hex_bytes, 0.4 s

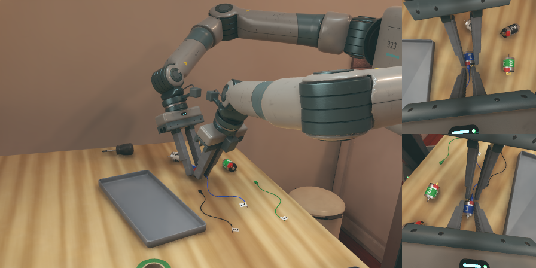R 10 485 1021, 34 86 -37, -74 0 -67, 27. L 30 479 991, -28 91 31, 74 0 67, 14. Camera 506, 2 35 94, 100 -6 0

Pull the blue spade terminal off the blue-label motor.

800800800800800800DE37DB7FE7EF800800800FFF
